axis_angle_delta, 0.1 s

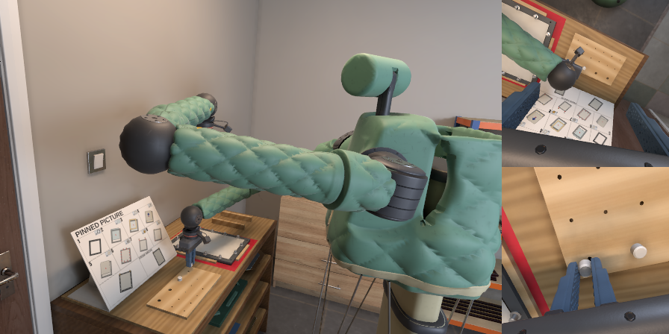R 695 -155 63, 0 0 -100, 20 98 0, 16. L 634 -97 510, 0 0 -100, 0 100 0, 110. Base. Camera 317 983 794, 13 -96 -25, -99 -15 6

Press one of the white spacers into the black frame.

right position: -3.1 -2.4 1.8; rotation: 0.46 0.81 0.36 0.2; gripper: 0.0
left position: 0.0 0.0 0.0
base: 0.0 0.0 0.0
